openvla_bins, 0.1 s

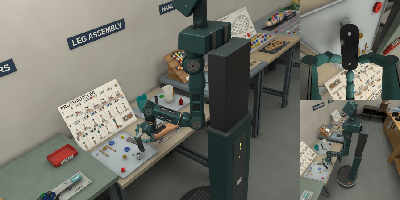R -72 233 1671, -55 65 52, -83 -51 -25, 42, tips 0 -32 138, 26 15 136, -23 13 135. Base. Camera 1119, -14 -86 -50

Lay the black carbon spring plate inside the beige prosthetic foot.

134 123 129 145 112 112 47 128 128 128 128 128 129 128 128 128 128 128 128
